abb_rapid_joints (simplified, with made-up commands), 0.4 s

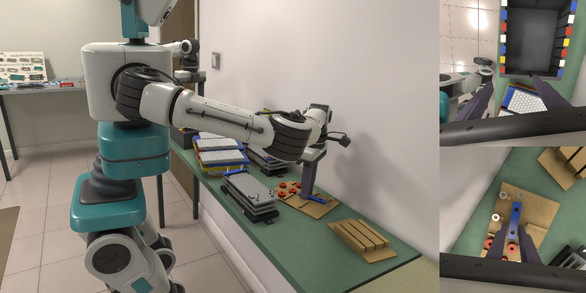R joints 75 32 -83 76 -102 86 100, 545 -195 21, 0 0 -100, -83 -55 0, 26. L joints 91 85 -76 134 101 -101 -19, 301 335 176, 0 0 -100, 94 35 0, 91. Torso joints 345. Base. Camera 2 -863 500, 32 87 -37, 94 -33 2
T_ROB_R: MoveAbsJ [75.4,31.8,-82.9,76.2,-102.1,86.4,100.3], v10, fine, tool0;
T_ROB_R: g_MoveTo 26.5;
T_ROB_L: MoveAbsJ [91.0,84.6,-75.8,134.0,100.6,-101.0,-19.1], v10, fine, tool0;
T_ROB_L: g_MoveTo 90.8;
Set_torso [345.3];
Set_base [0.0,0.0,0.0];

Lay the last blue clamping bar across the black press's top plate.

T_ROB_R: MoveAbsJ [75.4,31.8,-82.9,76.3,-102.1,86.5,100.3], v10, fine, tool0;
T_ROB_R: g_MoveTo 14.6;
